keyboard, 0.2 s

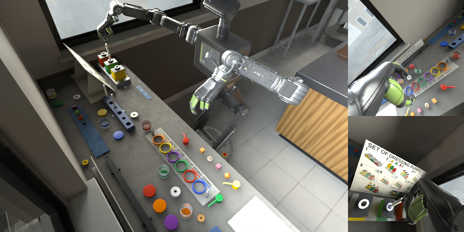R -444 681 1317, 0 100 1, -96 0 -30, 0, tips 22 44 80, 18 46 124, 6 44 75, -10 40 66, -23 39 60. L 119 614 628, 1 100 0, 83 -1 55, 58, tips 15 -11 124, 24 -83 125, 7 -83 125, -10 -40 66, -22 -39 60. Base. Camera 962, 0 73 68, 100 -1 0

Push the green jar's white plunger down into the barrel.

R> a1 f4 w4
